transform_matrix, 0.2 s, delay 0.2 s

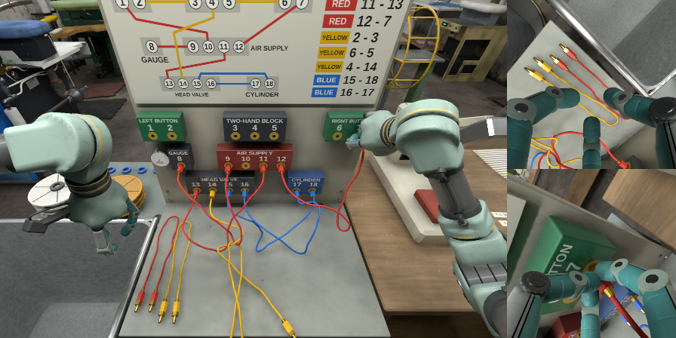R 637 -267 1194, 82 1 -57, -57 -2 -82, 2, tips 0 1 137, 11 6 145, -12 5 145. L 403 286 1100, 2 13 -99, 26 96 13, 27, tips 0 22 147, 18 -11 146, -18 -10 146. Base. Head 0 40. Camera 108 1 1533, 76 0 -65, 0 -100 0
right matrix: 0.015 -0.566 0.824 0.637 -1.000 -0.016 0.007 -0.267 0.009 -0.824 -0.567 1.194; gripper: 0.002; thumb: 0.000 0.001 0.137; index: 0.011 0.006 0.145; middle: -0.012 0.005 0.145
left matrix: -0.964 0.265 0.024 0.403 0.266 0.955 0.132 0.286 0.012 0.134 -0.991 1.100; gripper: 0.027; thumb: 0.000 0.022 0.147; index: 0.018 -0.011 0.146; middle: -0.018 -0.010 0.146
base: 0.000 0.000 0.000
head: 0.002 0.703

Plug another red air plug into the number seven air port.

right matrix: 0.011 -0.556 0.831 0.625 -1.000 -0.013 0.004 -0.268 0.008 -0.831 -0.556 1.198; gripper: 0.029; thumb: 0.000 -0.023 0.147; index: 0.020 0.012 0.147; middle: -0.019 0.011 0.146
left matrix: -0.832 -0.509 -0.222 0.403 -0.539 0.836 0.104 0.266 0.132 0.206 -0.969 1.066; thumb: 0.000 0.023 0.147; index: 0.019 -0.011 0.146; middle: -0.019 -0.010 0.146
